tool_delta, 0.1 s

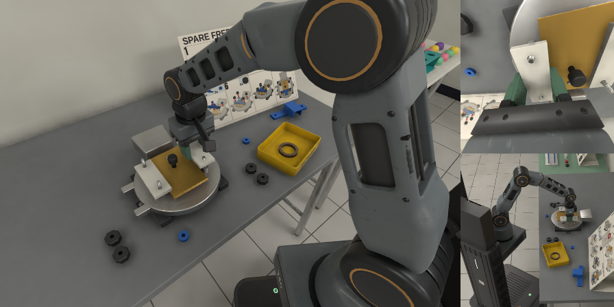R -85 437 447, 0 100 0, -78 0 -62, 43. Base. Camera 529, 1 71 70, 100 -2 0

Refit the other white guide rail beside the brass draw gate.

R500500503500500500490 B500500500
